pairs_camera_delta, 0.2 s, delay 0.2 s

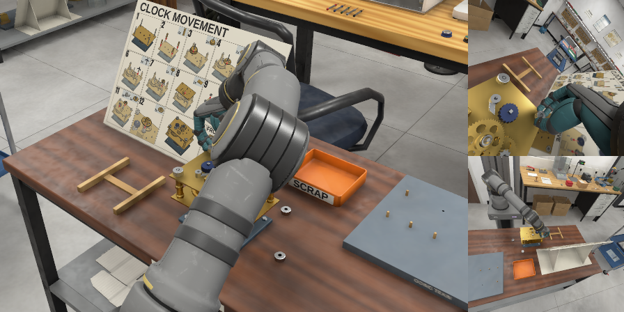R -40 -20 1049, 3 82 57, -77 -35 54, 10, tips 13 27 104, 21 49 105, 6 50 105. Base. Camera 702, -1 -82 -57

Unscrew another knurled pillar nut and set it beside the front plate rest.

position x=+1 y=+1 z=+1 rotation rx=-0.5 ry=-23.3 rz=-15.2 grip=-10 thumb thumb_x=+0 thumb_y=+7 thumb_z=-2 index index_x=-1 index_y=-3 index_z=-1 middle middle_x=+0 middle_y=-3 middle_z=-1 | base forward=+0 left=+0 turn_left=+0.0
